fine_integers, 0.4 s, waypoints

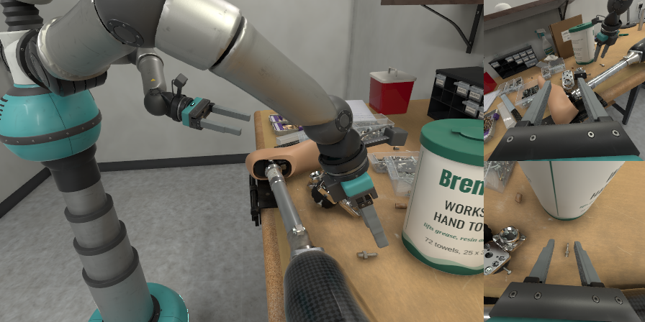R 284 -638 954, 30 -28 -91, -70 -72 -1, 40. L 317 -285 1064, 43 -88 -21, -90 -40 -18, 54. Camera -141 -785 1311, 60 66 -46, 71 -70 -8
28450,-63840,95449,27173,-11025,5936,3974,31726,-28464,106360,16576,-12585,15125,5400

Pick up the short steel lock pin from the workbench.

28091,-64050,94316,27110,-11130,5920,2574,31779,-28473,106378,16572,-12597,15122,5400
